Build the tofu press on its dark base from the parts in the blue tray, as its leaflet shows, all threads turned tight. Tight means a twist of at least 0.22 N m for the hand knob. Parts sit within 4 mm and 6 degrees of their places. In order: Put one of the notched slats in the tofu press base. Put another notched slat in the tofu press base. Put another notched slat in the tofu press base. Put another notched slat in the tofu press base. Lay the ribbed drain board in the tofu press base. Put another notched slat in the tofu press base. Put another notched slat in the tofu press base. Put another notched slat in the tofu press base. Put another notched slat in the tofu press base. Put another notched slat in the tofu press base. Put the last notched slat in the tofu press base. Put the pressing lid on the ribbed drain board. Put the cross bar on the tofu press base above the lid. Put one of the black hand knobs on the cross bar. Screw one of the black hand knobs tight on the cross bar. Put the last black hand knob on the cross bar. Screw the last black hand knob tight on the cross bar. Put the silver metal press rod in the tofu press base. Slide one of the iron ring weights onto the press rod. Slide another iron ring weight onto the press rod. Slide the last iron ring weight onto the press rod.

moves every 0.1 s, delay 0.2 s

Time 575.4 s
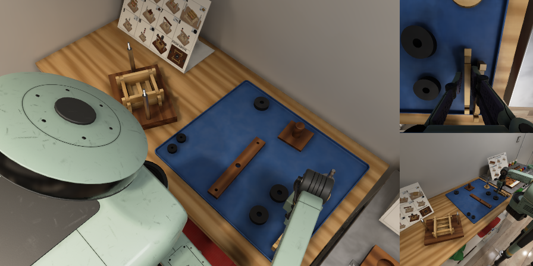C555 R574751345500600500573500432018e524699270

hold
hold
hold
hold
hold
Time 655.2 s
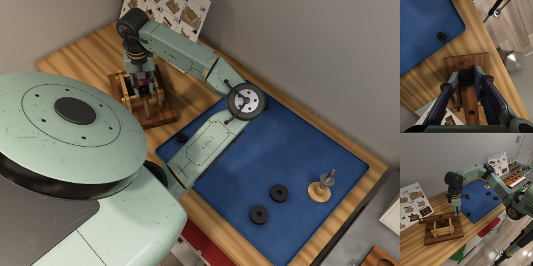C555 R459711442500600500400500490032e532673395

R501501500501558500500e501498498
R501501499501558500500e502504501
R501501499500558500500e501502500
R501501499500557500500e501500499
R501501499501557500500e502501499
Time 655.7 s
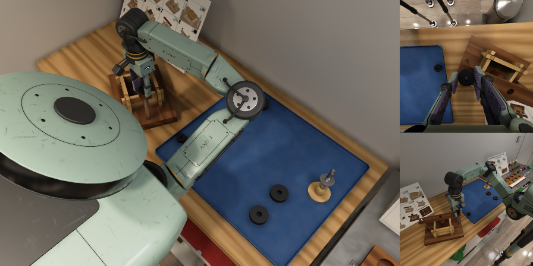C555 R458711442500600500441501581032e532668392

R501501499501557500500e501499498
R501501499501558500500e501500498
R501501499501558500500e502504500
R501501499501558500500e502501499
R501501499501557500500e502501499
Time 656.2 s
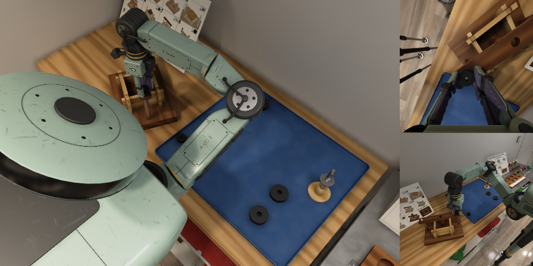C555 R458711442500600499540500592031e532668392

R501501499501558500500e501499498
R500501499500558500500e501500499
R500501499500557500500e501504502
R500501499500557500500e501502500
R500501499500558500500e501500499
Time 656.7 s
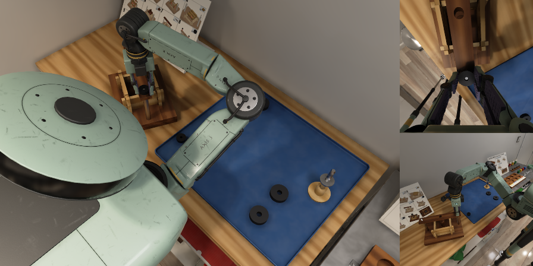C555 R458711443500600500599500512031e532668392

R500501499500557500500e501501500
R500501499501558500500e501499498
R500501499501558500500e501501499
R500501499501557501500e501499498
R500501499501554501500e502501499
